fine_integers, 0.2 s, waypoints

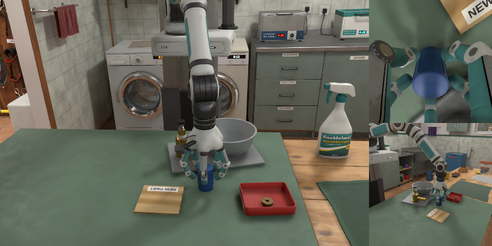R 672 200 52, 0 0 -100, -100 -8 0, 56, tips 0 -36 147, 34 -11 146, 21 29 146, -21 29 147, -34 -11 147. Base. Camera 1451 334 568, -89 -22 -41, -22 98 -4
67236,20009,5213,23119,-21270,-75,5558,0,-3569,14652,3408,-1100,14644,2102,2897,14647,-2087,2919,14651,-3393,-1107,14677,0,0,0

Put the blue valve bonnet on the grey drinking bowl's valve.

67239,20009,5214,23118,-21268,-76,4773,0,-3069,14652,2958,-950,14644,1802,2497,14647,-1787,2469,14651,-2843,-957,14677,1,0,0
